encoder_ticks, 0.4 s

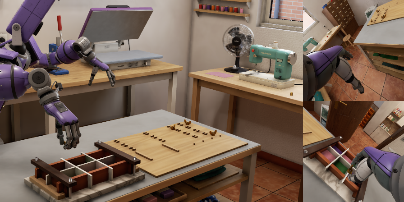R joints 111 111 -73 114 70 -68 47, 378 -555 129, 1 0 -100, 78 -62 1, 30, tips 15 24 124, 21 71 126, 4 67 124, -12 65 122. L joints 58 70 -8 131 63 -89 41, 455 302 122, 0 0 -100, -100 0 0, 96, tips 15 12 123, 21 -106 124, 4 -106 125, -13 -107 122. Torso joints 362. Base. Camera 531 -1898 654, 8 96 -27, 100 -7 4
3308,3307,1212,3350,2840,1280,2588,30,15,24,124,21,71,126,4,67,124,-12,65,122,2708,2848,1954,3538,2766,1033,2513,96,15,12,123,21,-106,124,4,-106,125,-13,-107,122,362,0,0,2048

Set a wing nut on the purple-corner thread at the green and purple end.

3324,3483,1178,3416,2866,1306,2574,16,16,33,122,21,62,124,4,68,124,-12,65,122,2710,2848,1953,3537,2766,1032,2513,96,15,12,123,21,-106,124,4,-106,125,-13,-107,122,361,0,0,2048
